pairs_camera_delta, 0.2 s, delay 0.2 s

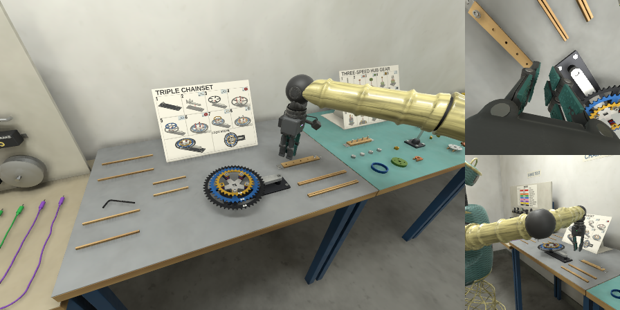R 206 -13 754, 0 81 59, -61 46 -64, 20. Base. Camera 1383, 0 -81 -59

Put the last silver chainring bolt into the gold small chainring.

position x=+54 y=-14 z=+26 rotation rx=-0.1 ry=-33.2 rz=-24.6
